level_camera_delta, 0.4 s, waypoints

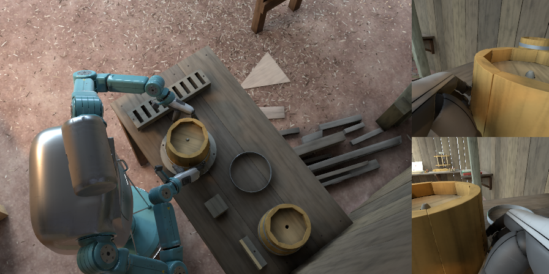R -35 1616 491, 0 71 70, 100 -7 7, 76, tips 10 -17 121, 11 103 123, 6 44 75. L -49 1609 635, 11 71 -70, -99 6 -9, 80, tips 14 17 121, 13 -112 121, 6 -43 74. Base. Camera 1683, 2 94 35, 100 -2 0

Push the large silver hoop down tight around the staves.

R496506511501497504488t511511504i509487504m500501501 L499511496499501504485t503489504i504511505m500500500 B500500500
